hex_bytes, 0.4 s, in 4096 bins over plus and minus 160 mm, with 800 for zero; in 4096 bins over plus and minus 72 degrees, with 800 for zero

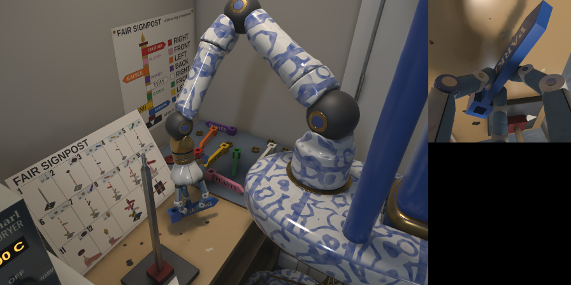R -64 649 658, 10 97 -20, 42 -22 -88, 16, tips 0 -13 146, 15 9 147, -15 9 146. Base. Camera 715, 0 54 84, 100 -1 0

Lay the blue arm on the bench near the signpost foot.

80D7C59188CA8027FBFCA800800800800800800800800800800800800
